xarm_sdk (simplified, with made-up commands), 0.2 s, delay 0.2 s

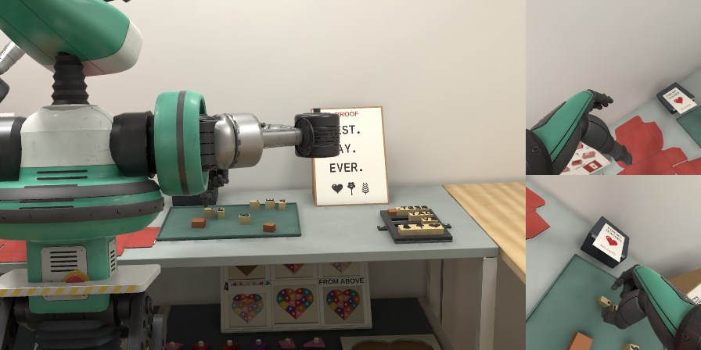R 538 -195 54, 0 -1 -100, 99 -12 1, 26, tips 15 19 124, 15 76 125, 7 43 74, -10 41 66, -22 39 59. L 587 51 401, 0 0 -100, -100 0 0, 96, tips 15 12 123, 21 -106 124, 4 -106 125, -13 -107 122, -28 -104 102. Base. Camera -1196 -367 551, 97 2 -25, 1 -100 -4
right.set_servo_cartesian([537.5, -195.0, 54.3, 179.7, 0.5, 83.0])
right.set_gripper_position(228)
right.move_thumb(15.5, 18.7, 124.1)
right.move_index(14.7, 75.6, 125.4)
right.move_middle(6.6, 43.4, 74.2)
right.move_ring(-9.9, 40.7, 65.5)
right.move_little(-21.5, 38.9, 59.5)
left.set_servo_cartesian([587.0, 50.5, 401.1, -179.9, -0.2, -90.0])
left.set_gripper_position(850)
left.move_thumb(15.1, 12.0, 123.1)
left.move_index(21.1, -105.7, 124.2)
left.move_middle(4.0, -106.2, 125.3)
left.move_ring(-12.5, -106.9, 121.6)
left.move_little(-28.1, -104.4, 102.2)
base.move(0.0, 0.0, 0.0)

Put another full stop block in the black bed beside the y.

right.set_servo_cartesian([538.1, -198.5, 37.0, 180.2, 0.0, 83.1])
right.set_gripper_position(174)
right.move_thumb(15.3, 21.1, 124.1)
right.move_index(15.7, 73.0, 125.4)
right.move_middle(6.6, 43.3, 73.7)
right.move_ring(-9.9, 40.8, 65.7)
right.move_little(-20.9, 38.6, 59.7)
left.set_servo_cartesian([586.9, 50.6, 401.0, -179.9, -0.2, -90.0])
